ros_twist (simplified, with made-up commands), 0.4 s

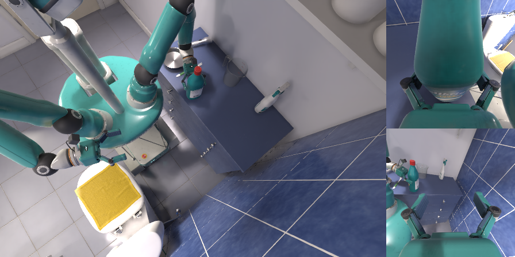R 323 -52 370, 32 94 -12, 90 -27 33, 96. L 214 388 116, 87 -33 -37, -36 -93 0, 96. Camera 541 18 1028, -16 23 -96, 62 78 8

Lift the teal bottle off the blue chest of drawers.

right_twist: {linear: {x: 0.000, y: 0.000, z: 0.000}, angular: {x: 0.00, y: 0.00, z: 0.00}}
right_gripper: {position: 0.096}
left_twist: {linear: {x: 0.001, y: 0.001, z: 0.000}, angular: {x: 0.00, y: 0.00, z: 0.00}}
left_gripper: {position: 0.056}
